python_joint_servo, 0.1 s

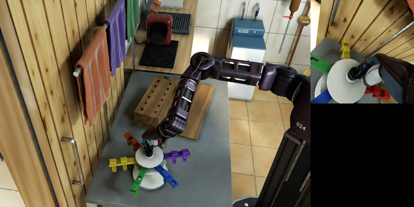R joints 99 60 -121 92 57 -79 114, 510 -413 156, 1 0 -100, 30 -95 0, 0, tips 12 40 100, 19 47 103, 5 42 102, -9 36 47, -18 35 43. Torso joints 750. Base. Camera 1052 212 1093, -51 -57 -65, -75 66 2
arm.servo_j([1.727, 1.047, -2.107, 1.606, 0.995, -1.374, 1.991])
arm.gripper.move(0.000)
arm.move_thumb(0.012, 0.040, 0.100)
arm.move_index(0.019, 0.047, 0.103)
arm.move_middle(0.005, 0.042, 0.102)
arm.move_ring(-0.009, 0.036, 0.047)
arm.move_little(-0.018, 0.035, 0.043)
torso.move(0.750)
base.move(0.000, 0.000, 0.000)

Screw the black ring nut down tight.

arm.servo_j([1.763, 0.951, -2.186, 1.508, 1.130, -1.422, 2.127])
arm.move_thumb(0.015, 0.053, 0.094)
arm.move_index(0.018, 0.041, 0.101)
arm.move_middle(0.004, 0.035, 0.099)
